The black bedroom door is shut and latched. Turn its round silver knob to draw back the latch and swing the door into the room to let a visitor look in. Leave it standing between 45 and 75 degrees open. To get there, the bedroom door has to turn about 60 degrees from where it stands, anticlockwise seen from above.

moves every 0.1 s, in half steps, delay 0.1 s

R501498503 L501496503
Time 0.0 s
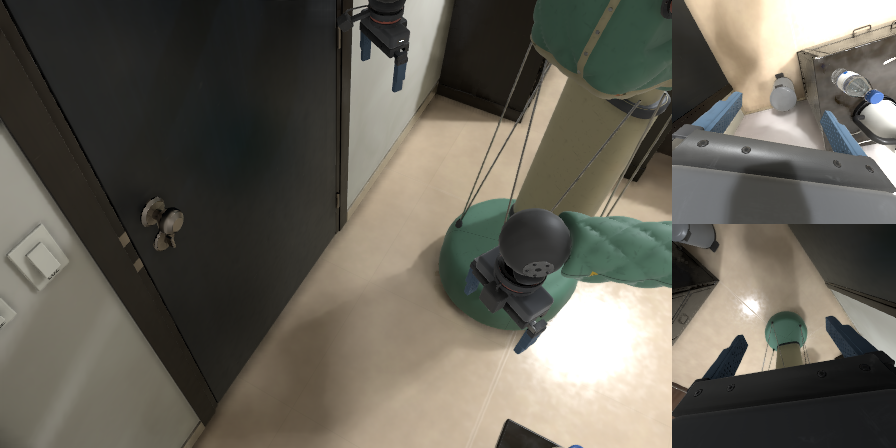C554 R524690493500600500449500586110e527554592 L562700352500600500551500414110e690648351

R508496502
R532490499504496502500
R569478494510490503500e510492457
R608470495515486506500e517482443
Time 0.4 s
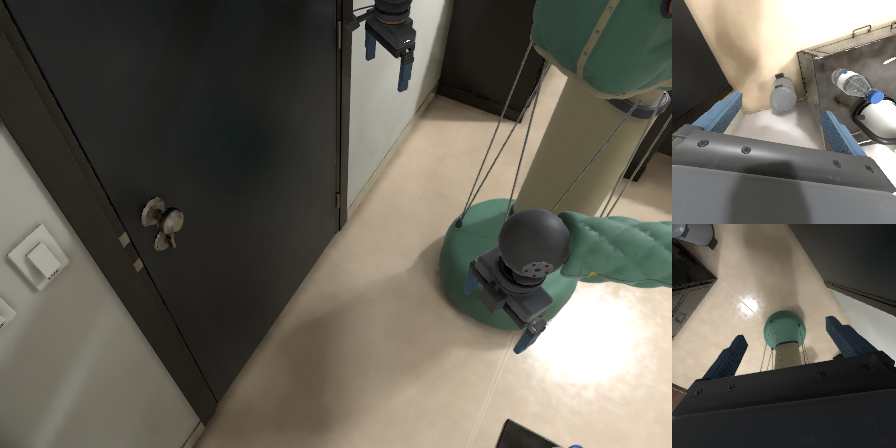C554 R531688492499600504446496584110e530551588 L562700352500600500551500414110e690648351

R633468502520484509500e527476430
R641466513523482512500e537472424 L503496504
R631470526522482514500e539474428
R607478533520482513500e533480436
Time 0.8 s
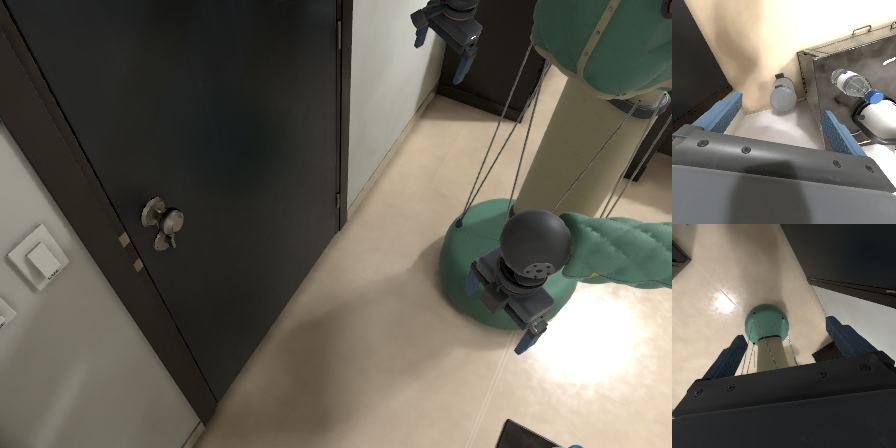C554 R560682494488598518437478574110e540543575 L563700352500600500551500414110e690648351

R578484533517486511500e524488447
R544490524510492508500e510500465
R518496512
R504498505
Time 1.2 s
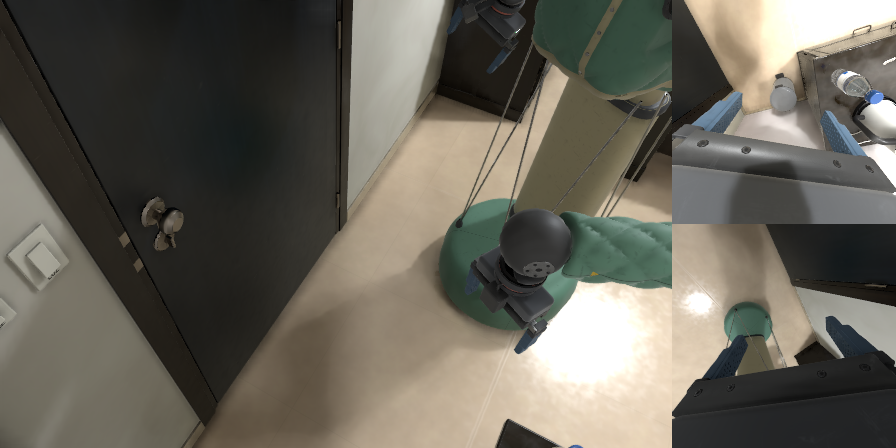C554 R572680499480595525433468567110e545540569 L562700352500600500551500414110e689648351

hold
hold
hold
hold
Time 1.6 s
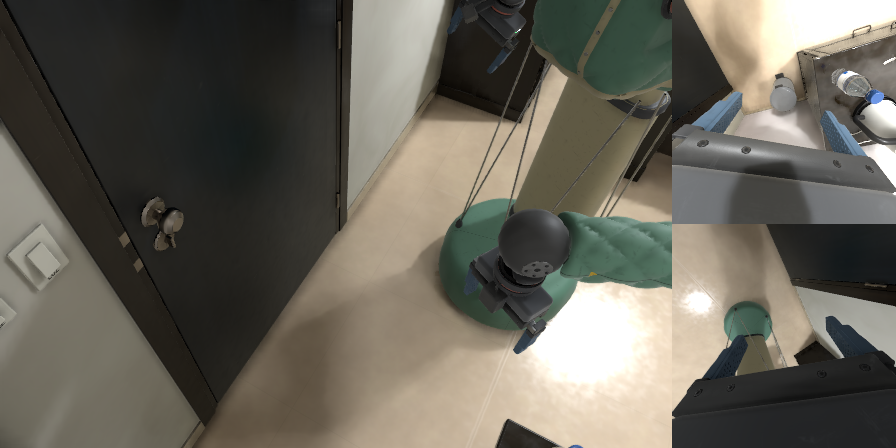C554 R571680499480595525433468567110e545540569 L562700352500600500551500414110e689648351

R503496506
R502496508
hold
hold
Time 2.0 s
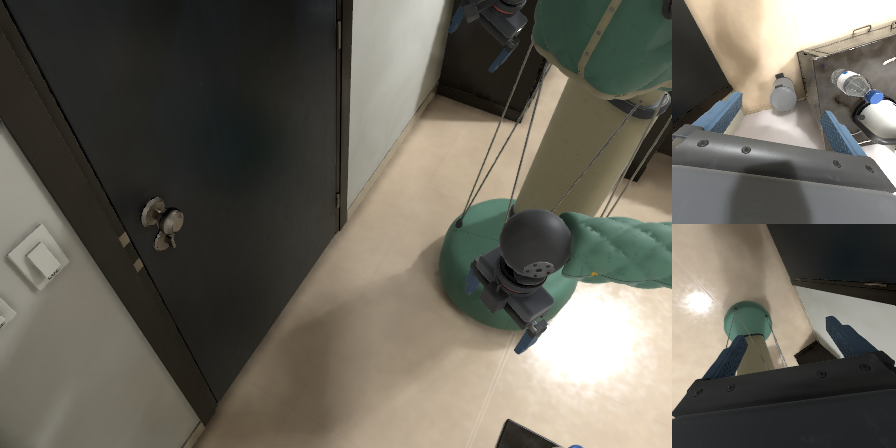C554 R572680499480595525433468567110e545540570 L562700352500600500551500414110e689648351

hold
hold
L493498508502498501475
L482500515506494501500
L463504526511488504500
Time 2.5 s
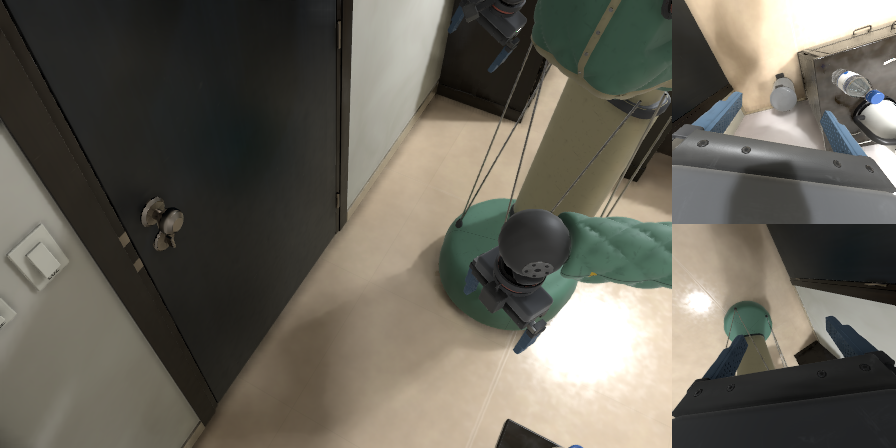C554 R572680499480595525433468567110e545540569 L561700353500600502552502415098e687649351

L447508535515482506500
L432510545521478507500
L424514547524476506500e432520508
L419514549526474507500
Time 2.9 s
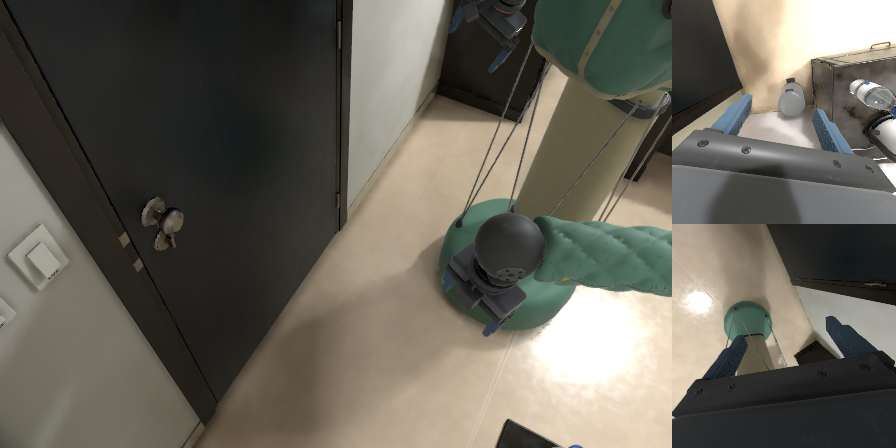C554 R572680499480595525433468567110e545540570 L548703360494599515564515424085e676652352

R503496504 L422510546525474509500
L424510547525474509500
L424512547525476509500
R503498504 L421512548526474507500
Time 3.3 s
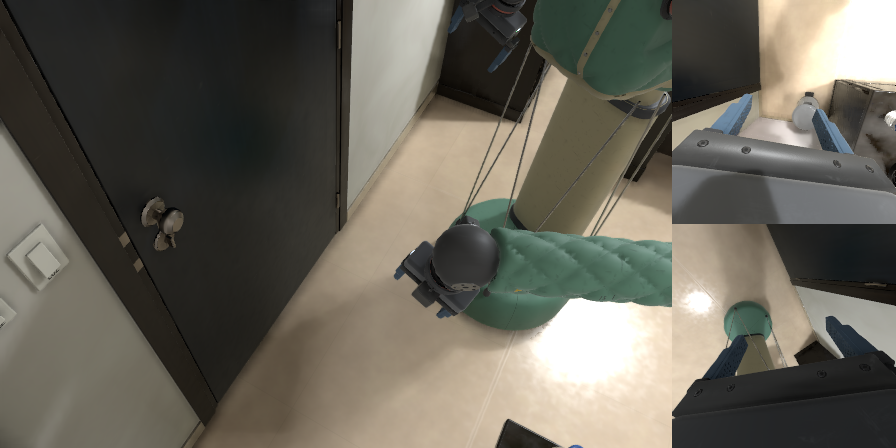C554 R572679499480595525433468567110e546540570 L530706369484594532576532443085e665658354

L421512548526474507500e437532520
L419512549525474509500e436534522
L420510545525474509500e437536523
L420512545525474509500
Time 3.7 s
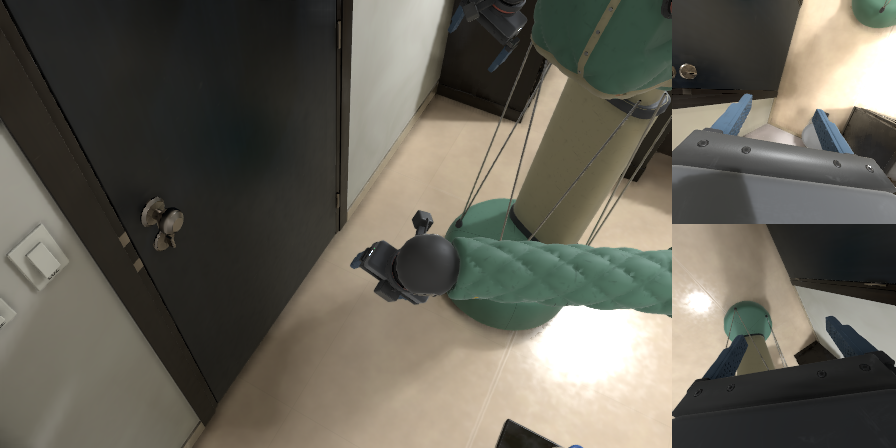C554 R572680499480595525433468567110e546540569 L512710379472585545582545466085e653665358

L421508544523474508500
L420508545525474509500
L421510544525474509500
L421510544525474509500e441540534
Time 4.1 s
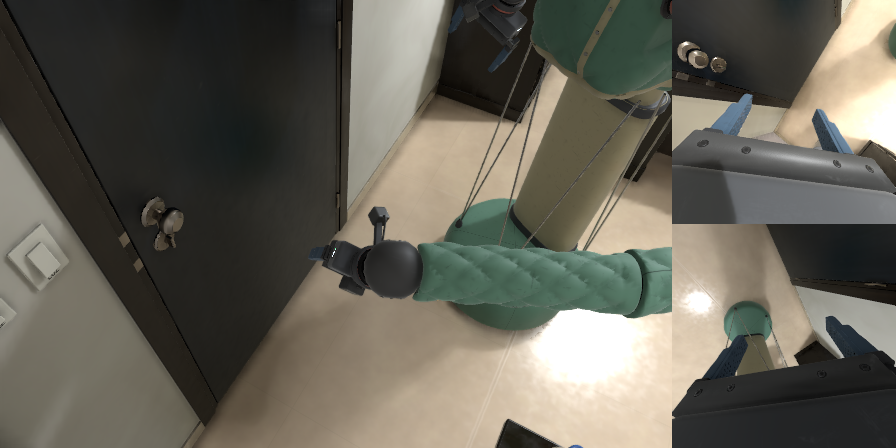C554 R572680499480595525433468567110e546539569 L494713388457573553584554492085e643673363

L420510543525476509500e439538537
L420510543525474509500
L421512544523474508500
L422508542523474508500
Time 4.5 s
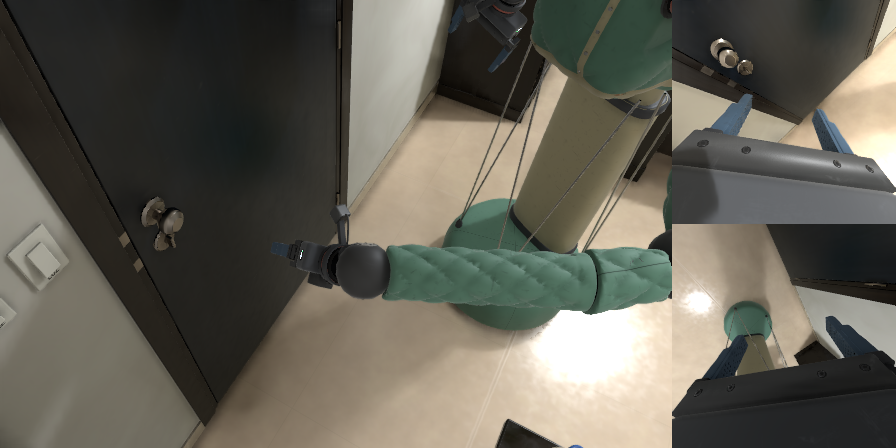C554 R572680499480595525433468567110e546539569 L476716396443560556579558519085e633681369

L421510541526474507500
L419508540526474507500e439542553
L421512541525474509500e436540554
L422508539523474508500e438542559
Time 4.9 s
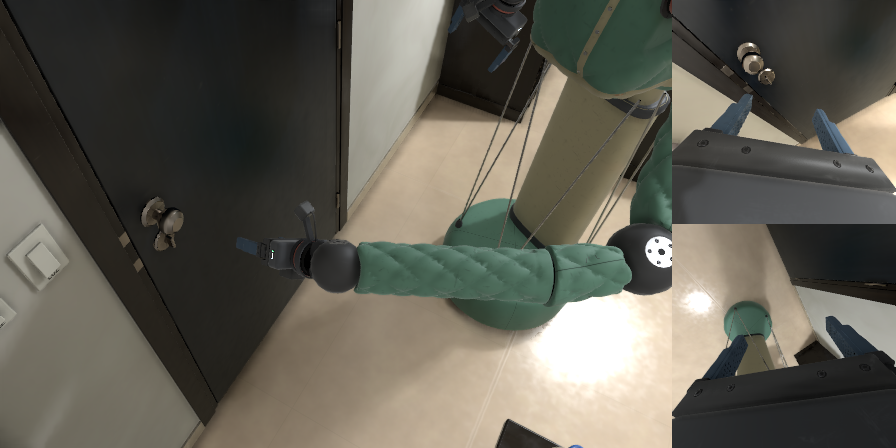C554 R572680499480595525433468567110e546539569 L457719404429545554570556545085e622689378

L424510536523474508500e437544566
L425510537523474508500
L428510536523474508500
L438508530519478506500
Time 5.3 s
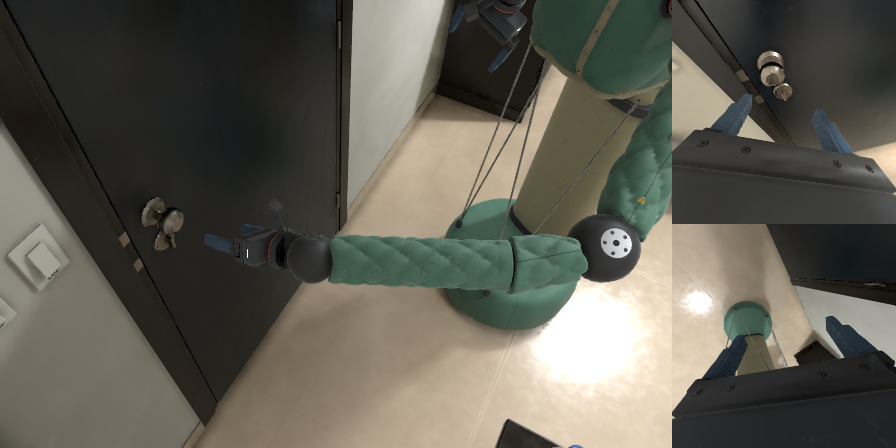C554 R572680499480595525433468567110e546539569 L440722412417532547556549567085e612697390

L451504523515482506500
L468500517509486505500
L483500511505492503500
hold
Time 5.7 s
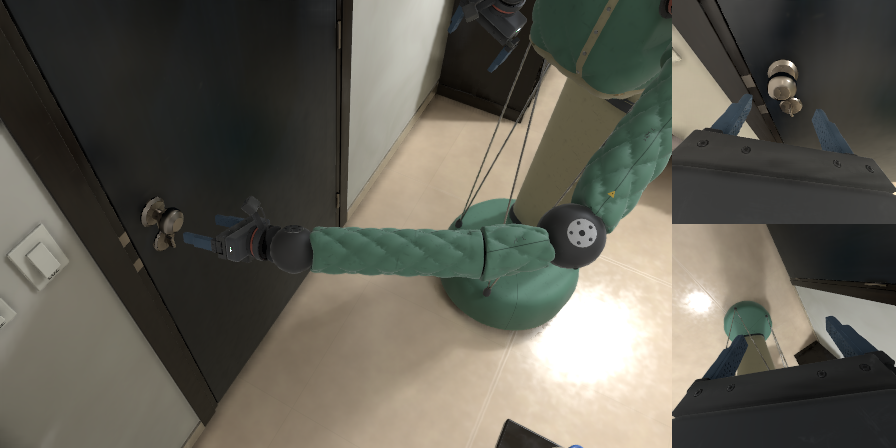C554 R572680499480595525433468567110e546539569 L430724416411524539546543578085e606700397

hold
L501494503
L501494503
L500494504500500500493
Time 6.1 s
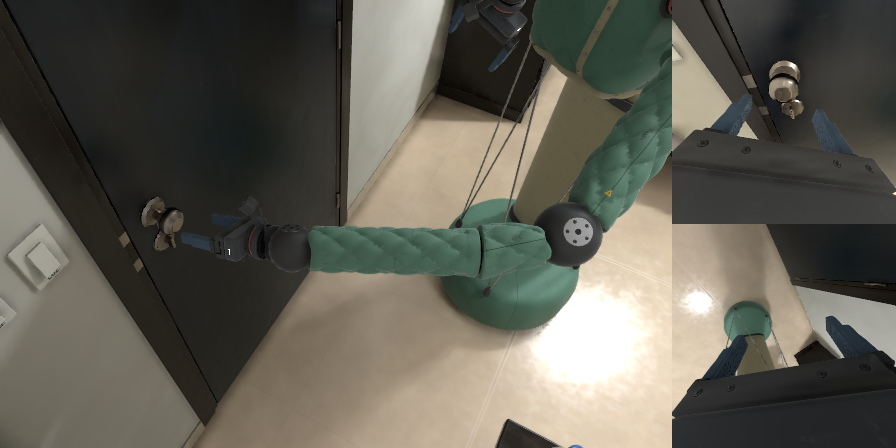C554 R572680499480595525433468567110e546539569 L429724416411523539545543578085e606701397

L492498507
L482500513
L463502521
L449504527
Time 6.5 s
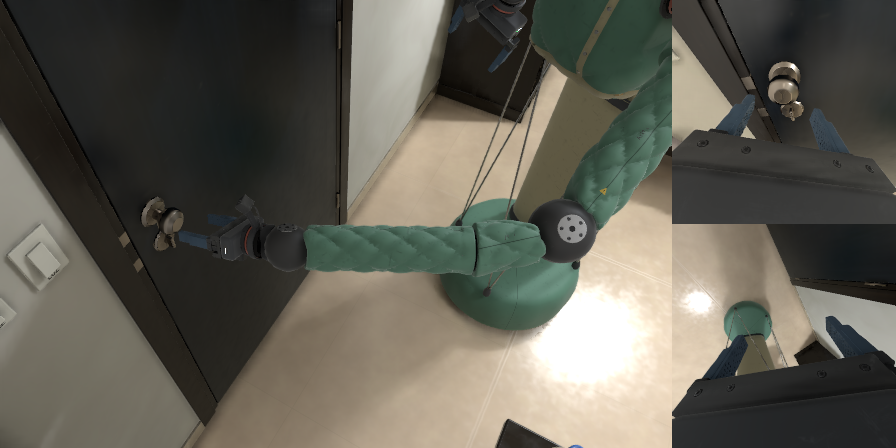C554 R572680499480595525433468567110e546539569 L426725417411523539546542578078e600701403

L442508532
L443510530
L452506529
L467504523
